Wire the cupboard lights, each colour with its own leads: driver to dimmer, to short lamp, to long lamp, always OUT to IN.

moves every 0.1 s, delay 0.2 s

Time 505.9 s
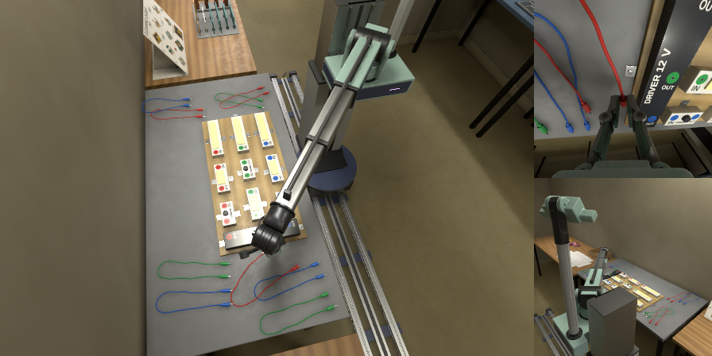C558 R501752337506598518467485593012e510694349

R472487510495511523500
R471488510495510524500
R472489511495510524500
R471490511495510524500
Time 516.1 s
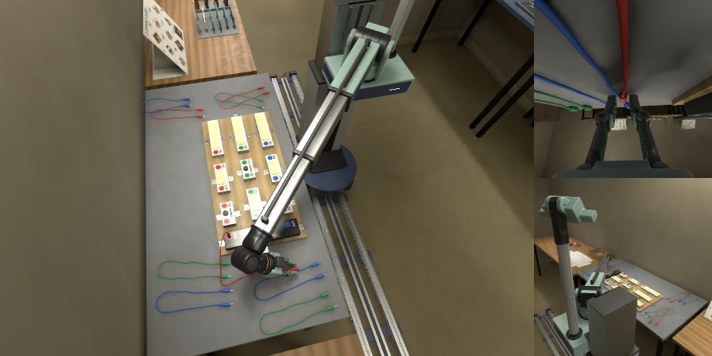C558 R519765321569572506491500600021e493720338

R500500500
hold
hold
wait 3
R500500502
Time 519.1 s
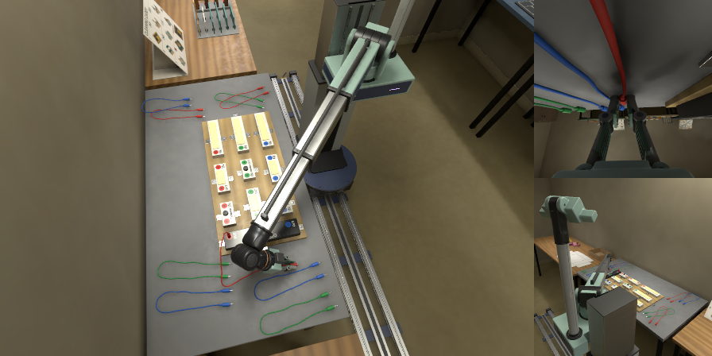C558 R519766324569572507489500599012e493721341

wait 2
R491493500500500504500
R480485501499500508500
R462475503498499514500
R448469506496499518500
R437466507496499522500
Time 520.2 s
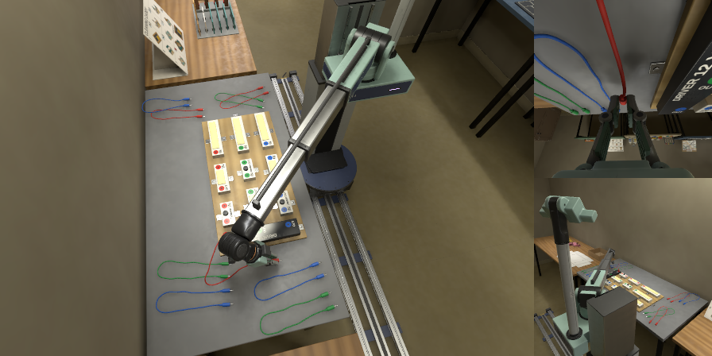C558 R497754327547588505488501599012e483700346

R429468518496498525500
R430468521496498525500
R431468524496499524500
R433467529496499524500
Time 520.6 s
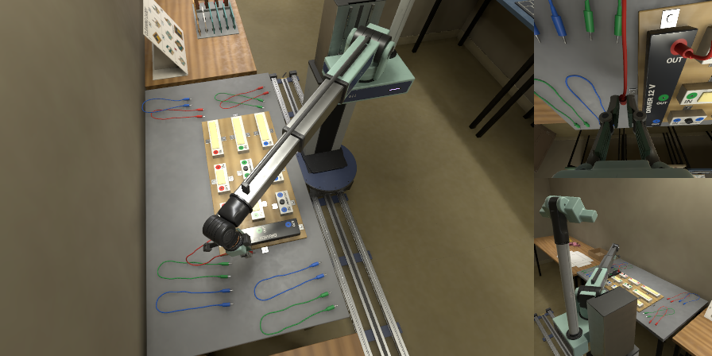C558 R475744332523597501486502599012e476686353

R437468535496499524500
R444468543496499525500
R454470552496499525500
R473476561496499524500
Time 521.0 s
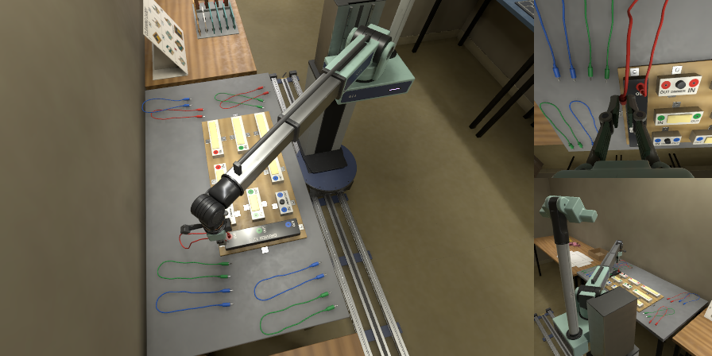C558 R454733342497600498484502599012e471676365

R492483567496499524500
R514495567496499523500
R531506563496499523500
R543517556497499523500
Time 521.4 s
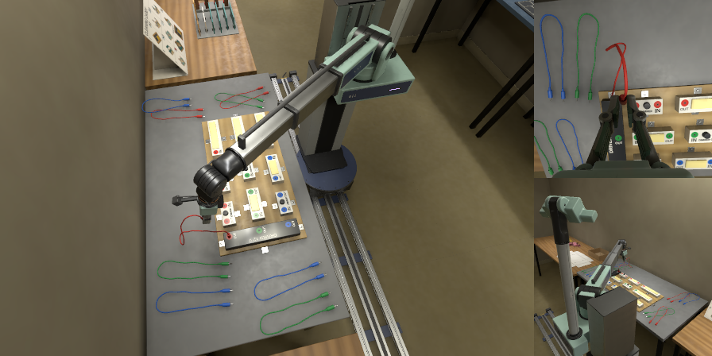C558 R447726363469595493483502598012e481674386

R549526549497499523500
R549536541497499522500
R546544533496498521500
R535545523497498518500
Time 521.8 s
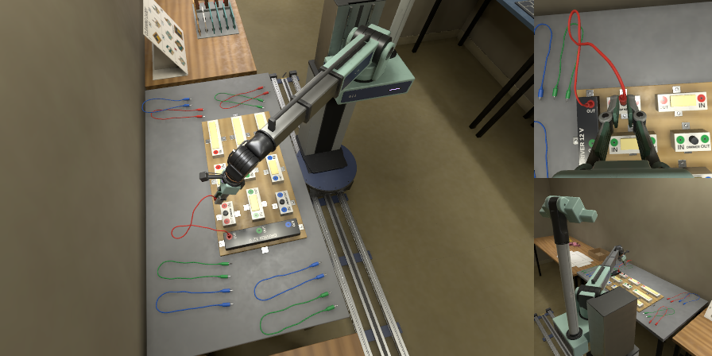C558 R459732378449586490481501598012e507685405

R522541514497499515500
R501531504
R482522498
R469512493
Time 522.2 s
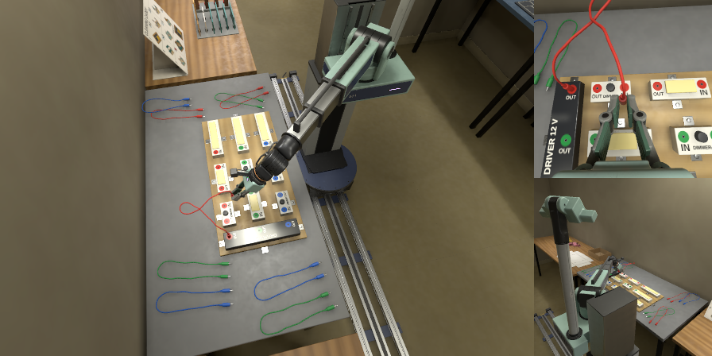C558 R469745385434574486480500598012e522702413

R465507493
R473503494
hold
hold
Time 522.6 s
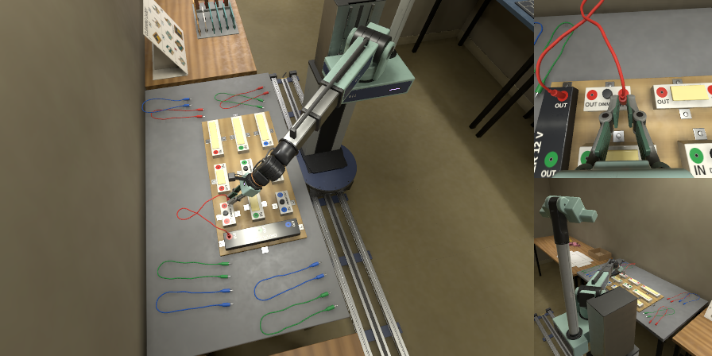C558 R461749383432572486480500598012e514705410

hold
hold
R500503500
R500505499
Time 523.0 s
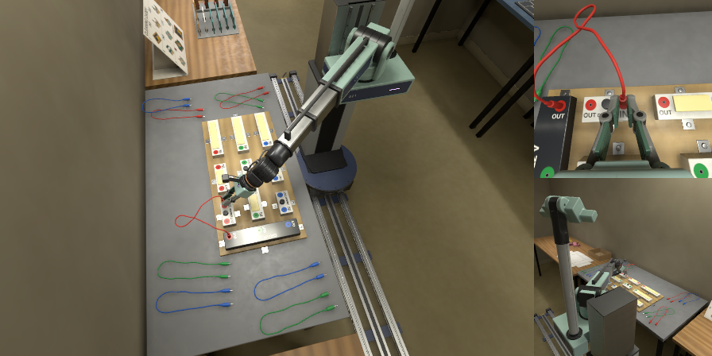C558 R458749383432572486480500598012e512705410

R500507499
R500507499
R500506500
R500506500
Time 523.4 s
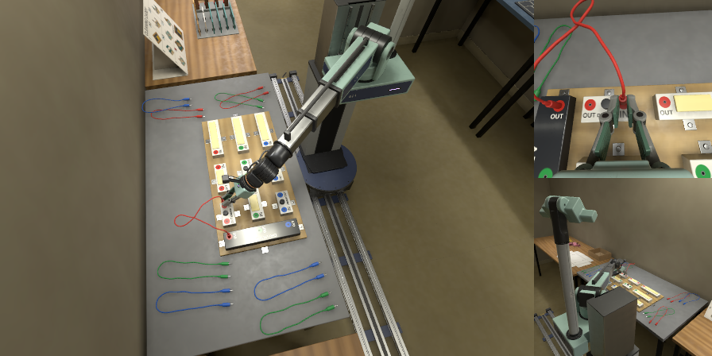C558 R458751383432572486480500598012e512707410

hold
hold
hold
hold
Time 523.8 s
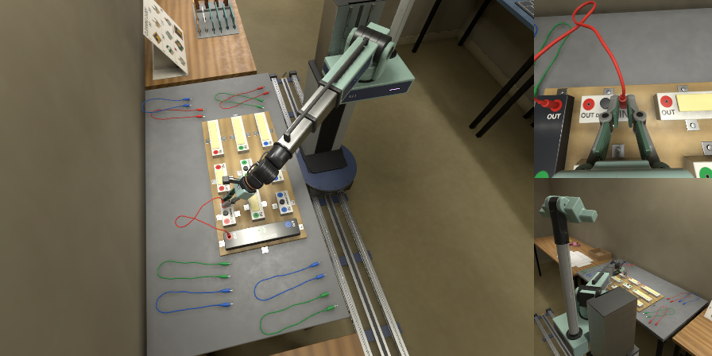C558 R458752383432572486480500598012e512708410

hold
R500504500
R500508500
R500511500500500500500
R500513500
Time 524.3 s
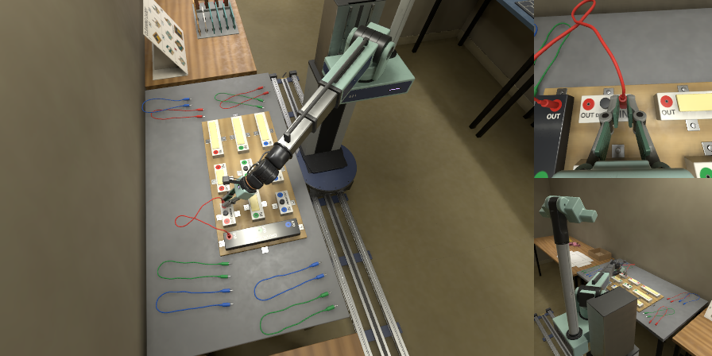C558 R458753383432572486480500598012e512708410

R500514500
R500514500
R500515499
R499515499
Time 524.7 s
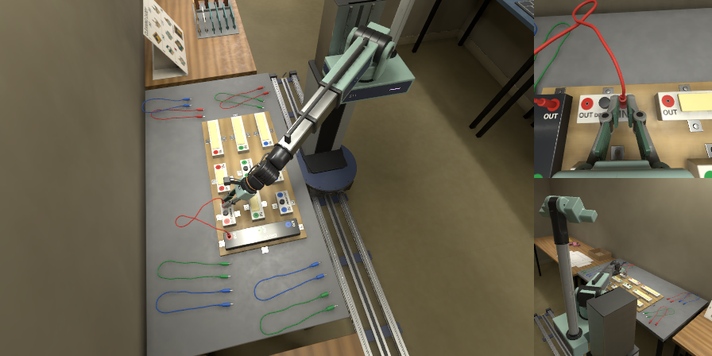C558 R458754383430570486480500598012e513710410

hold
hold
hold
R499503499
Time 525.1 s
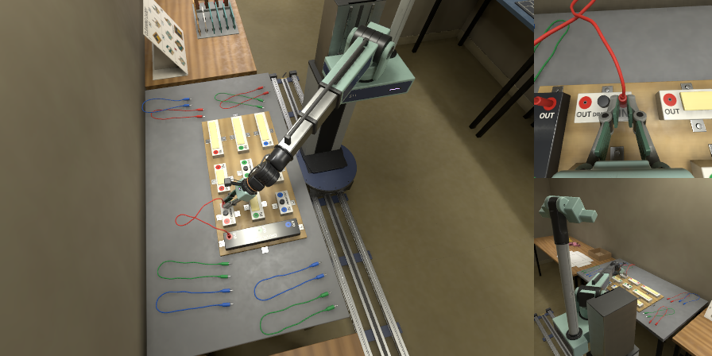C558 R458756383431571486480500598012e513712410

R499499499
R499498499
hold
hold
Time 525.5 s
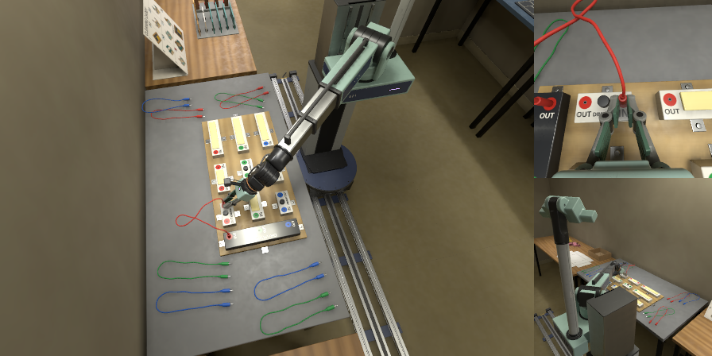C558 R458756383432572486480500598012e513711410

hold
R500500500
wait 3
R500500500500500500510
R500500500500500500508
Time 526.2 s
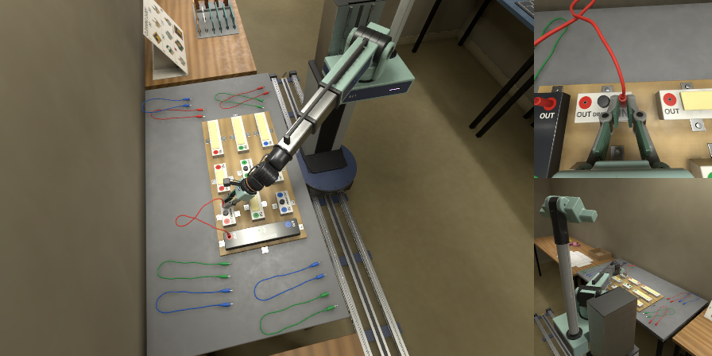C558 R458756383432572486480500598012e512711410

hold
hold
R502497501
R507489501
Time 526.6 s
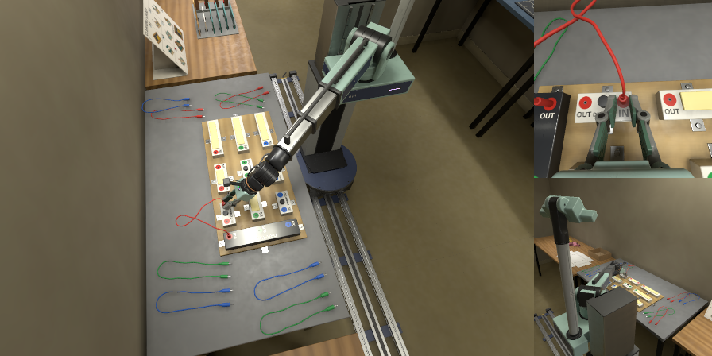C558 R458756383432572486480500598020e512711410

R510481506500500499500
R508474518501500494500
R500474533501501489500
R490477550502502485500
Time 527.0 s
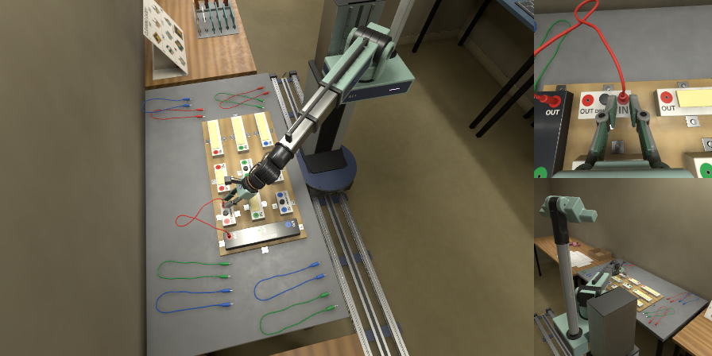C558 R461751384433573486480500598020e514706412

R482483562502502482529
R477488569502502480500
R474493573503502479500
R473496573503503479500
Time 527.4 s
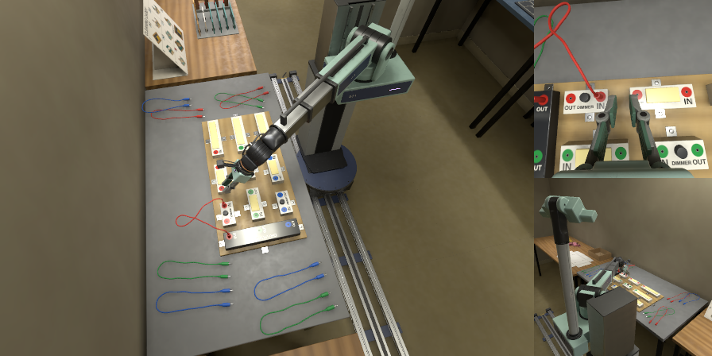C558 R457745402447584489482502598028e504696426

R472499573503503479500
R471500572503503479500
R470501572503503479500
R470502572503503479500
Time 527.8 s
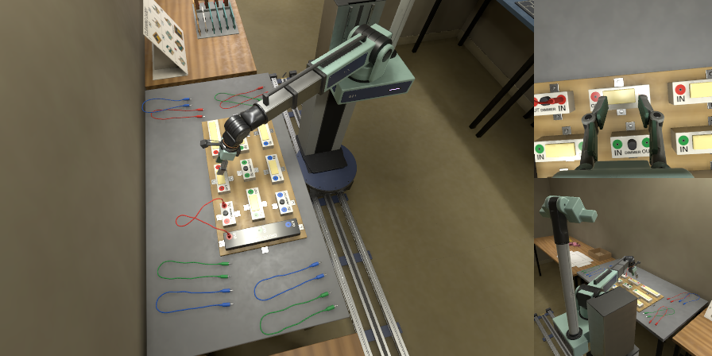C558 R448744425467594493486503599049e488690443

R470504572503502479500
R470504572503502479500
R469505572503502479500
R469506572503503480500
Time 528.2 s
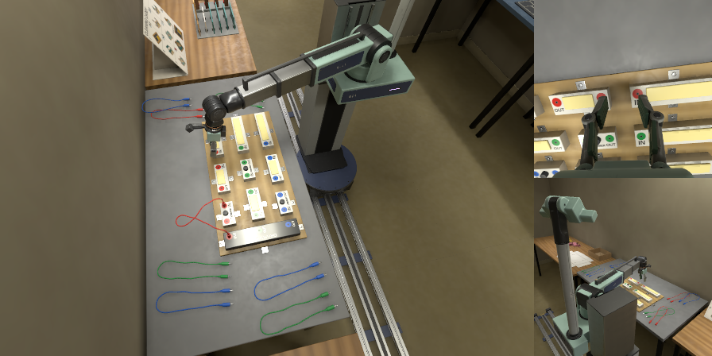C558 R438745450491600496489503599049e468688461

R469507572503503480500
R469508572503503480500
R469508571503503479500
R469509571503503479500
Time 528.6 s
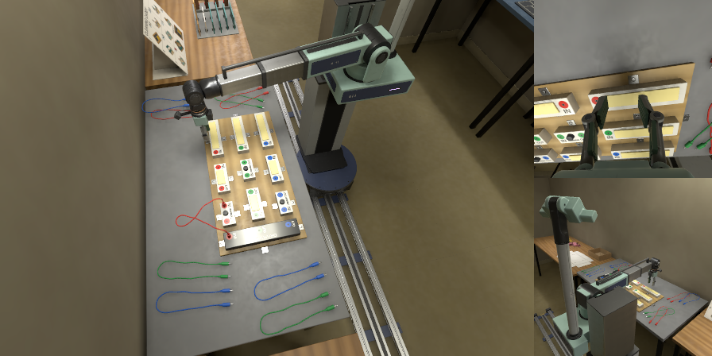C558 R430747470510599498492503600049e448690478

R468510571503503479500
R468511571503502479500
R470513568503502480500
R473515561503502482500
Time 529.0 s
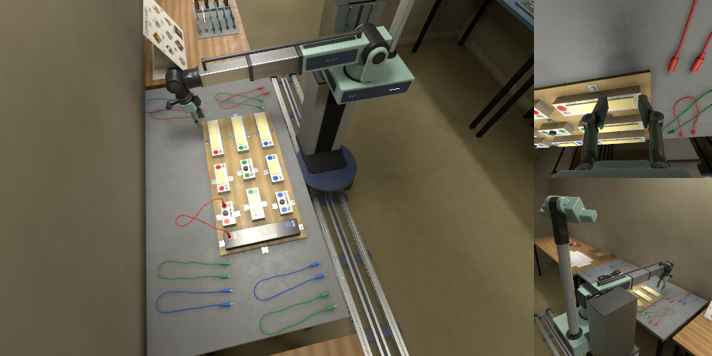C558 R421750492533595500496502600049e427695497

R478514549502502485500
R486510532
hold
R498502506501500498500
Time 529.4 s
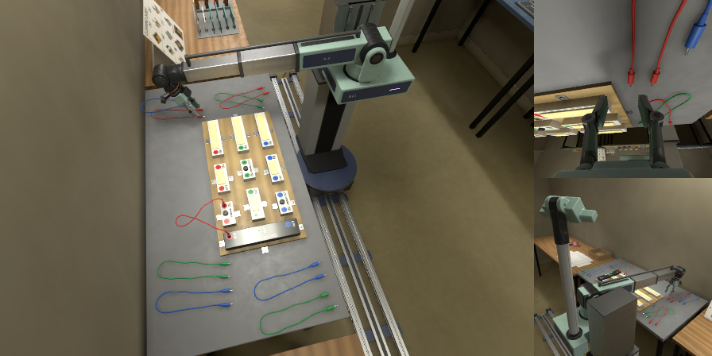C558 R413755509549587500498501600049e411702511

hold
hold
hold
R500514500500501498478
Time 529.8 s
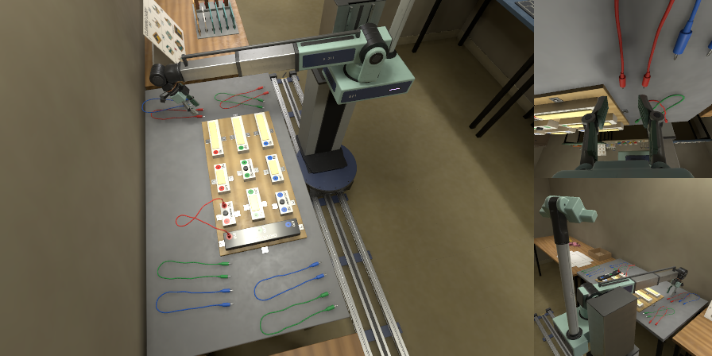C558 R413755510550587501498500600049e409703512

R499527499500501497500
R499532499500501497500
R499528499
R500519500
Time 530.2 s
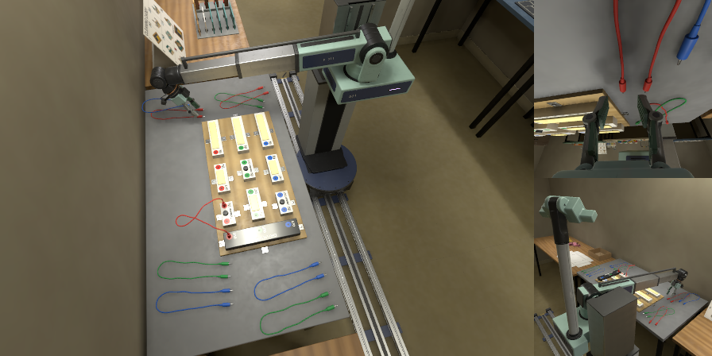C558 R413762510552585501499500600027e408709512

R500513500
hold
hold
hold
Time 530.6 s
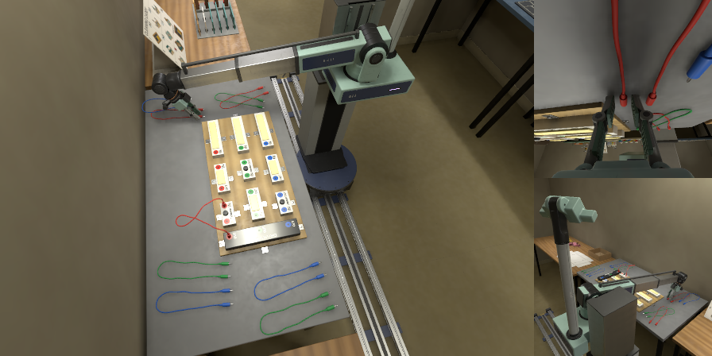C558 R413766510553585500499500600027e407714512

R500501500500500500490
R500501500500500500490
R500501500500500500490
R500501500500500500482
hold
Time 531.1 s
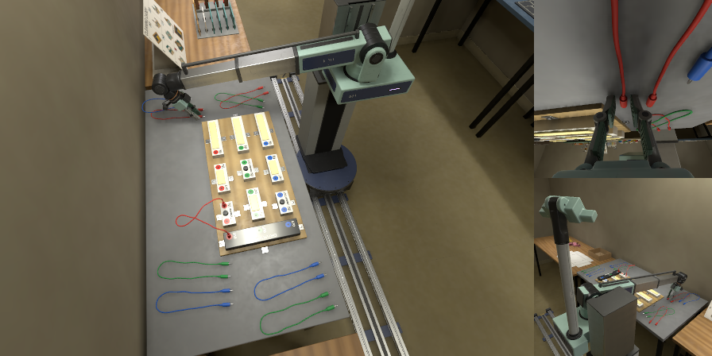C558 R413766510553585500499500600017e407714512

hold
hold
hold
hold
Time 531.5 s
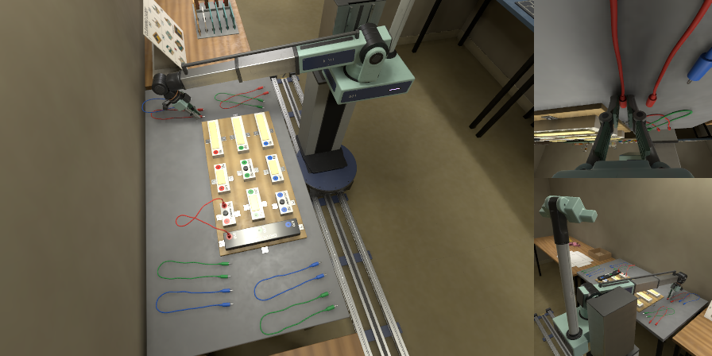C558 R413766510553585500499500600012e407714512

hold
R501491498499499503500
R504481495498498508500
R509468487496497514500
R516460478495495519500
R521459469494494523500
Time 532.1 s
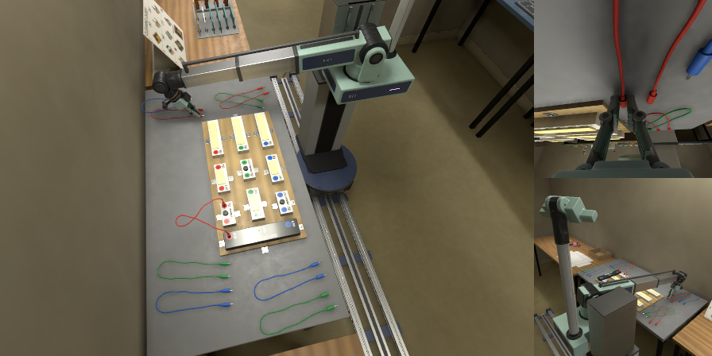C558 R413762509547588500498502600012e411708511

R525461462494494524500
R528466457493494525500
R529470455493494525500
R531474453493494525500
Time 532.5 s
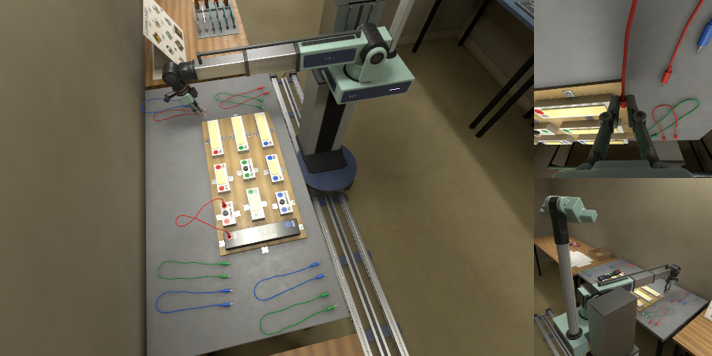C558 R421748496521598496489506599012e431693503

R532477452493494525500
R532480451493494525500
R532482450493494525500
R532485450493494525500
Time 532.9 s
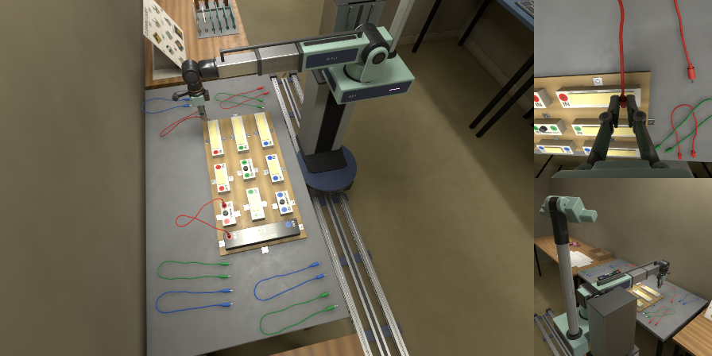C558 R431741481494599490481509598012e455685494

R533488449493494525500
R533490449493494525500
R533492449493494525500
R533495449493494525500
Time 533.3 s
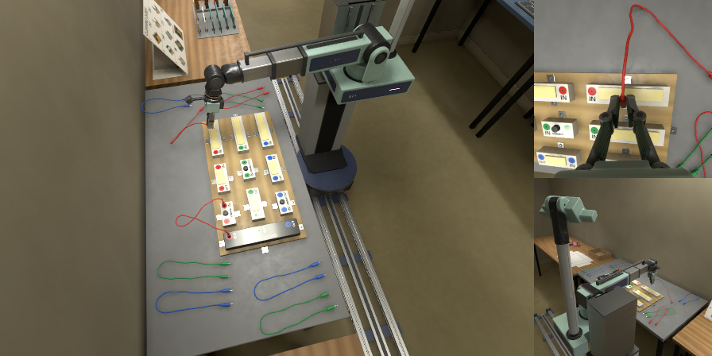C558 R439738467472595483473509596012e479684485

R534498448493494525500
R533502448493493525500
R533506449493493525500
R531514451493493525500
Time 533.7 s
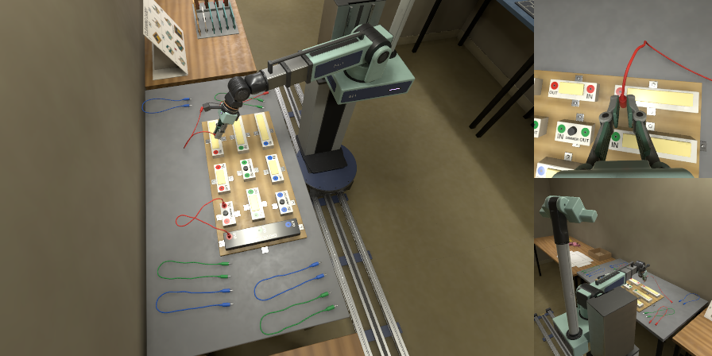C558 R449737451449582475465506593012e501689476

R529521455494494524500
R523526465494495521500
R514527476495495517500
R497523484
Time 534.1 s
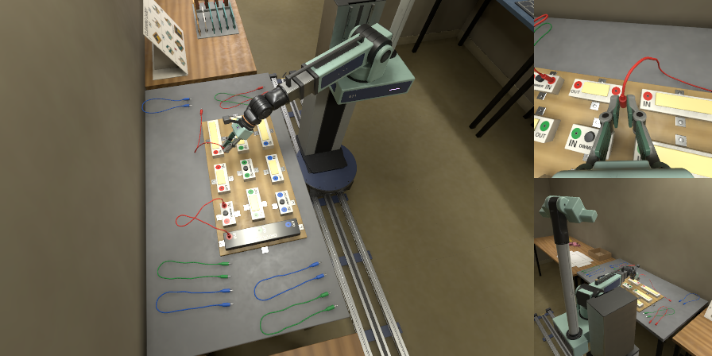C558 R458742437431565467458502591012e517702469

R481518488
R469511488499499502500
R466507489
R474503492
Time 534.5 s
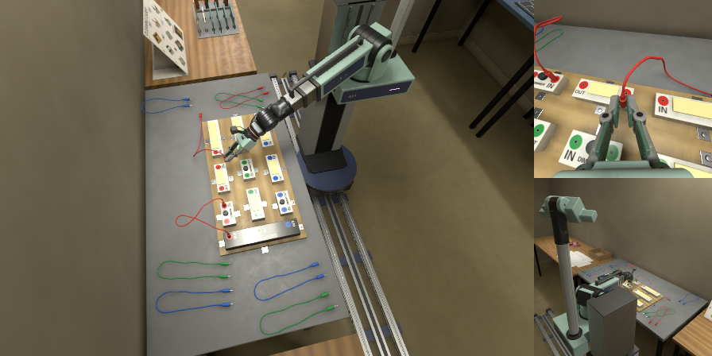C558 R453749431427557463455500589012e516710467

hold
hold
R498500500
hold
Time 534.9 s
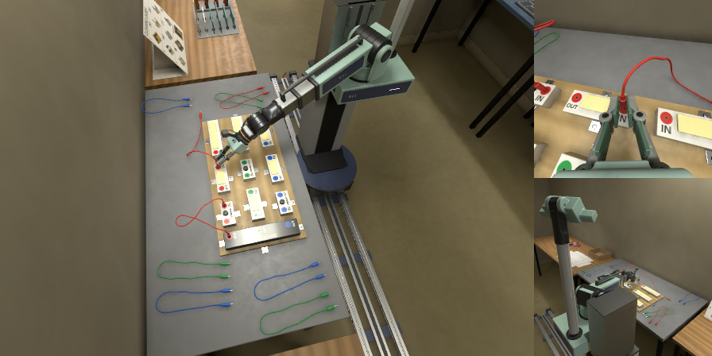C558 R448749430427557463455500589012e510711465

hold
hold
R500503500
R500506500
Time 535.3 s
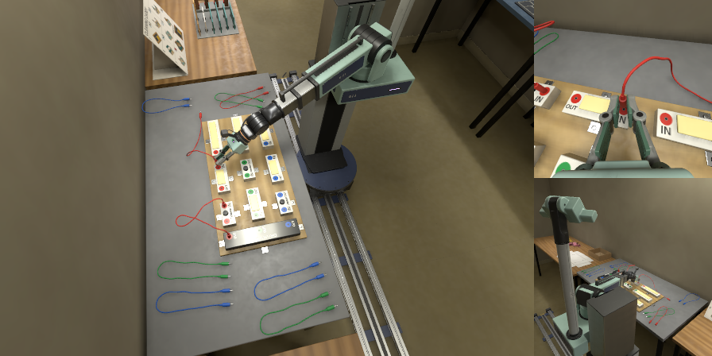C558 R448749430427557463455500589012e510711465

R500507500
R500507500
R500506500
R500505500
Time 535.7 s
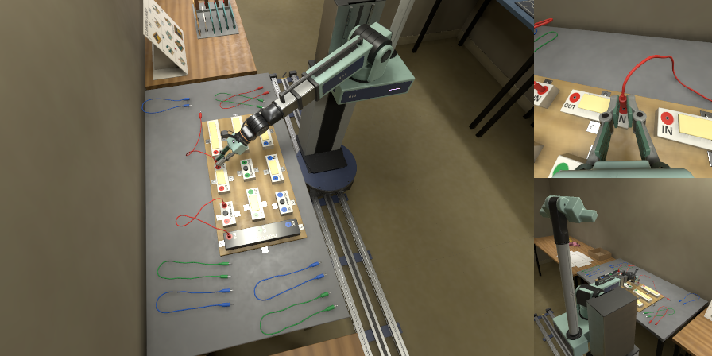C558 R448752430427557463455500589012e510713465

R500504500
hold
hold
hold
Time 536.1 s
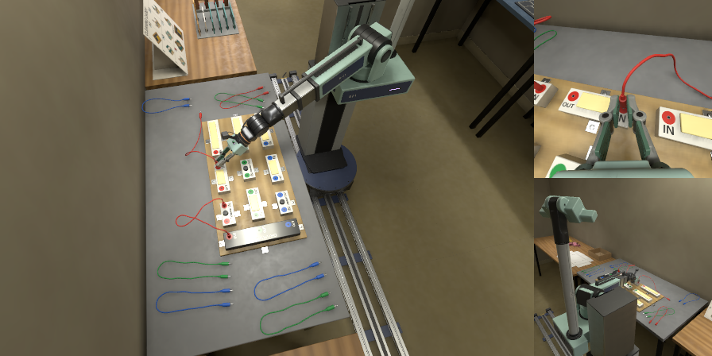C558 R448752430427557463455500589012e510714465

R500504500
R500507500
R500510500
R500513500
R500513500
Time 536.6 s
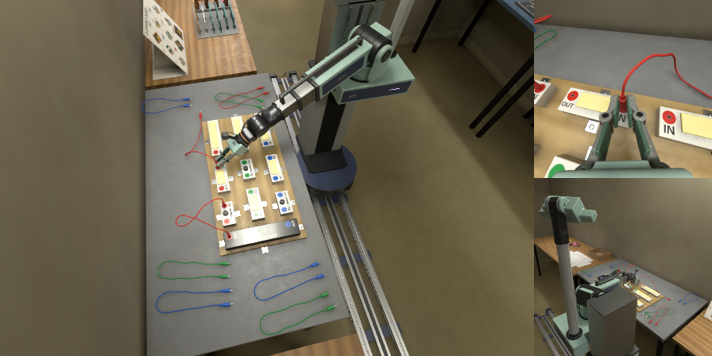C558 R448754430426556463455500589012e510715465

R500513500501500499500
R500514499
R499512499
hold
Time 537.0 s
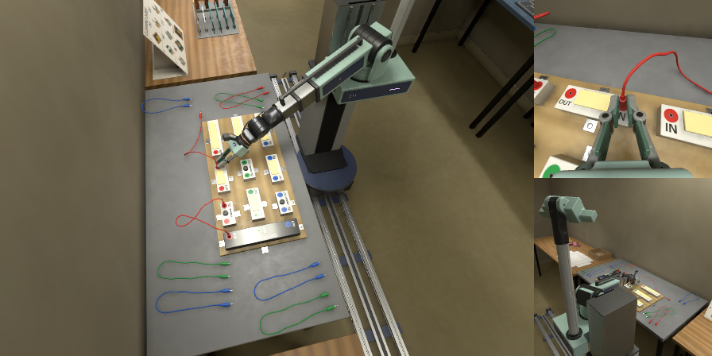C558 R448755430426555462455500589012e510717465

hold
hold
R498505499
R498497499
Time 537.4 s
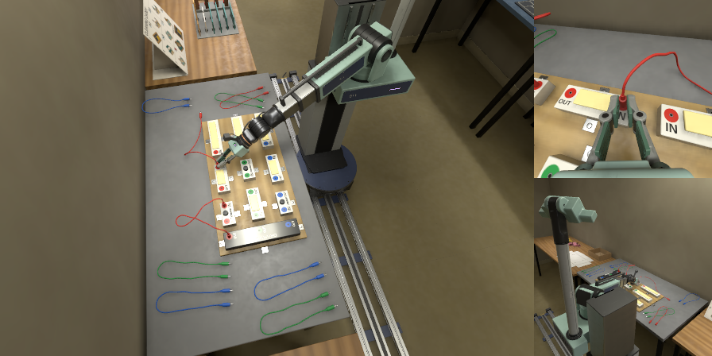C558 R448756430425555462455500589012e511718465

R498496499
hold
R499496499
R499496499
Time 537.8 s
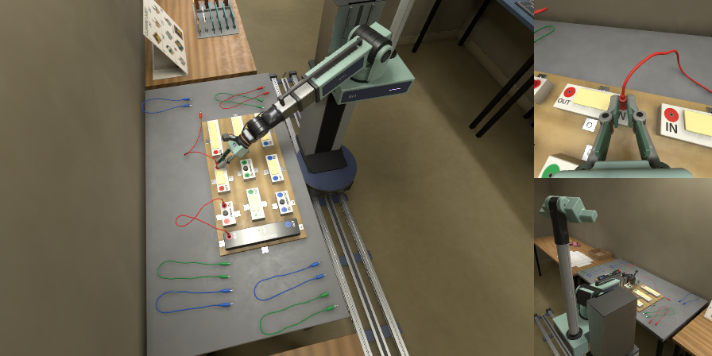C558 R448756430427558463455500589012e510716464

hold
hold
R500500500500500500500
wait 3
R500500500500500500510
R500500500500500500508
hold
